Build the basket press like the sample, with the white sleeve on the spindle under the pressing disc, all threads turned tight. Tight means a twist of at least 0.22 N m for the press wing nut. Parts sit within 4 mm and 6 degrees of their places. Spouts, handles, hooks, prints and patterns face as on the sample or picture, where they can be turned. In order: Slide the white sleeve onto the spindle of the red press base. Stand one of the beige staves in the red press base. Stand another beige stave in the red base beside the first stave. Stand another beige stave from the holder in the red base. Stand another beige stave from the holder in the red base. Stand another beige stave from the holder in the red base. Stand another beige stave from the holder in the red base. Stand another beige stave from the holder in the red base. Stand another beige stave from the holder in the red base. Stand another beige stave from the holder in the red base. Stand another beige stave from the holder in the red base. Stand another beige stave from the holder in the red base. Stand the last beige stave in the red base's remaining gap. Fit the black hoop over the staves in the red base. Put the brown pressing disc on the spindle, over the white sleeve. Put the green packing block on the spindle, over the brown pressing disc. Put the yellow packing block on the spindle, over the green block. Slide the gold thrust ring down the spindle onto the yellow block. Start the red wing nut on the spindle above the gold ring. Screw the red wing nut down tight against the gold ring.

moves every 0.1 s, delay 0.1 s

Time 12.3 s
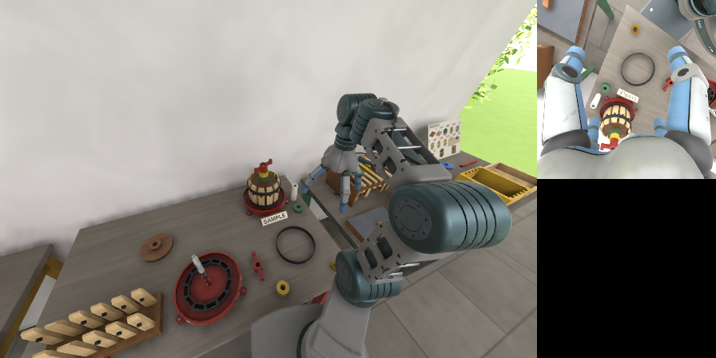C540 R555601360500600500400500490160t500407658i593500658m500593658r407500658e562549289 E495541

E581540
E607552
E618558
E611554
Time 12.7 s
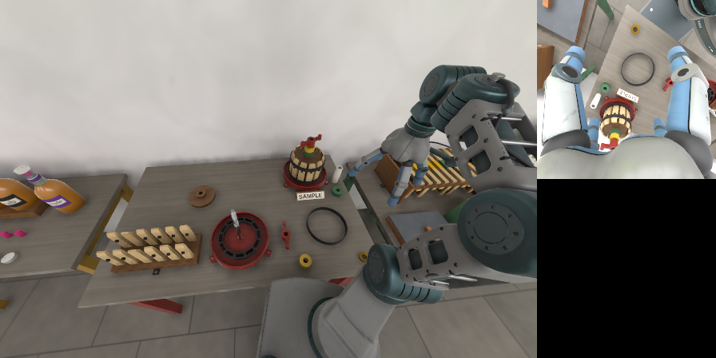C552 R603597330500600500405500531160t500407658i593500658m500593658r407500658e582545262 E518552

E587543
E552526
hold
hold
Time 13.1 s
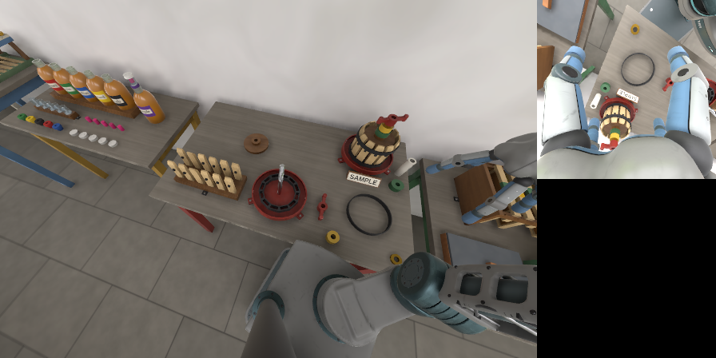C560 R627595299500600500418500557160t500407658i593500658m500593658r407500658e587543240 E535561

hold
hold
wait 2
R502504504t500507500i493500500m500493500r507500500
R506509510t500512500i488500500m500488500r512500500
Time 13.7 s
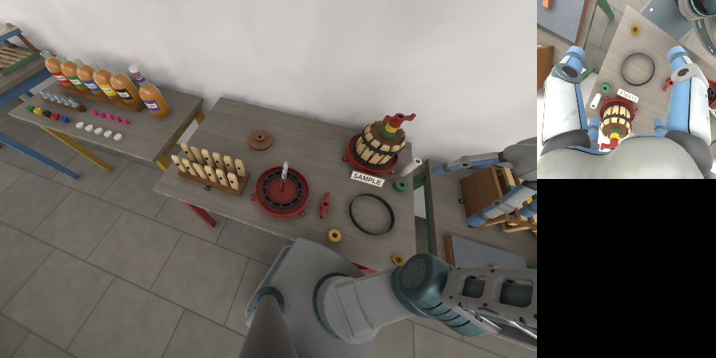C560 R629595298500600500419500559160t500408658i592500658m500592658r408500658e588543239 E536561

R511518520t500511500i489500500m500489500r511500500
R516525528t500511499i489500499m500489499r511500499
R520532536t500511500i489500500m500489500r511500500
R522535540500501500500t500511500i489500500m500489500r511500500
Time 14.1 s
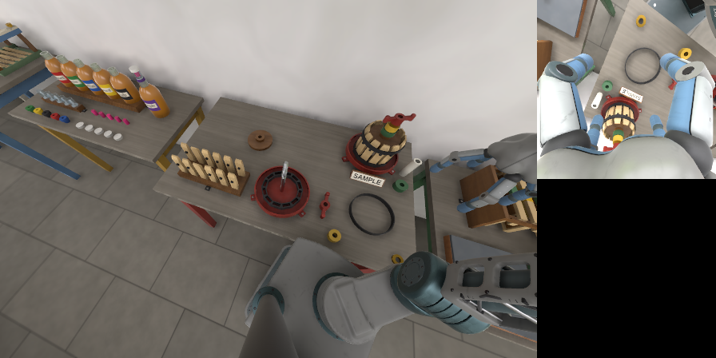C560 R634603306500600500419500559138t500422658i579500658m500579658r421500658e592542246 E536561

R523537542500507499500t500512500i488500500m500489500r511500500
R523537543501513499500t500511500i489500500m500489500r511500500
R523537543501518499500t500511500i489500500m500489500r511500500
R523537543501522499500t500512500i489500500m500489500r511500500
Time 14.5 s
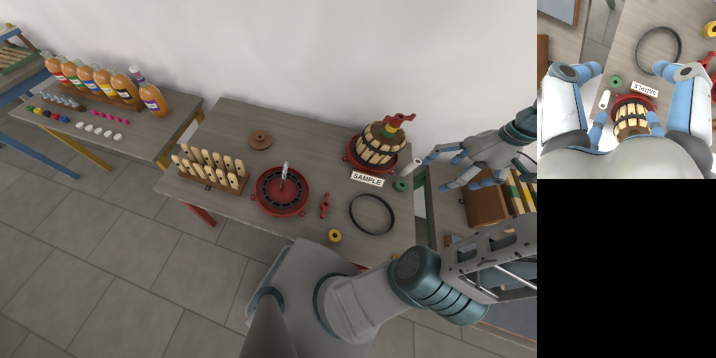C560 R643619324499600499427500568111t500436658i566500658m500566658r434500658e601545264 E536561

R523537544501525499500t500512500i489500500m500489500r511500500
R523537543501526499500t500512500i489500500m500489500r511500500
R523537542501525499500t500512500i488500500m500488500r512500500
R523536540501524499500t500512500i488500500m500488500r512500500
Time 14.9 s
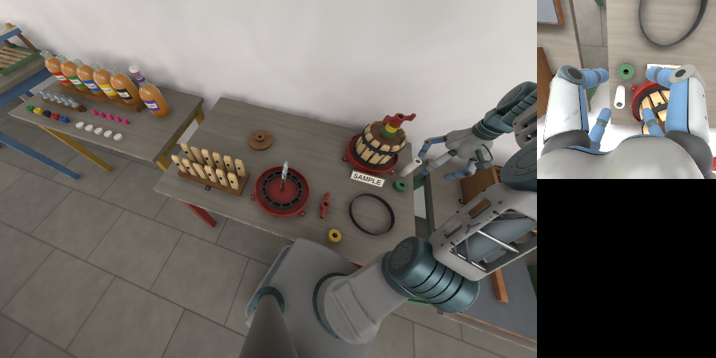C560 R653634342499600499455500590083t500451658i553500658m500553658r447500658e610554283 E536561

R521532537501520499500t500512500i487500500m500487500r513500500
R518528532501515499500t500506500i487500500m500487500r513500500
R514523526501510499500t500505500i494500500m500494500r506500500
R511517520501506499500i494500500m500494500r506500500
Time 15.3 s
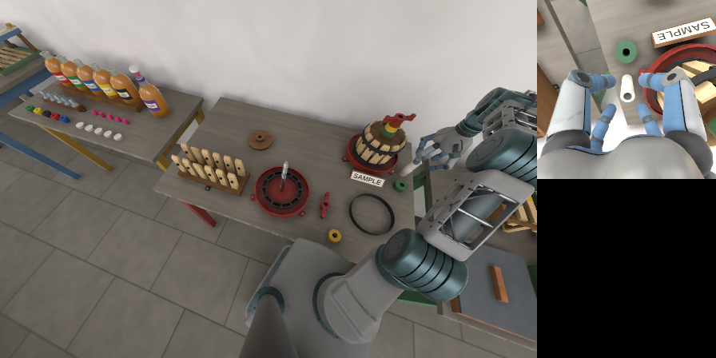C560 R662649357499600499481501598055t500463658i538500658m500538658r462500658e618571302 E536561

R507511514501503499500t500505499i494500498m500494498r506500498
R505506508t500501499i498500499m500498499r502500499
R502503504t500499500i499500500m500499500r501500500
R501501501
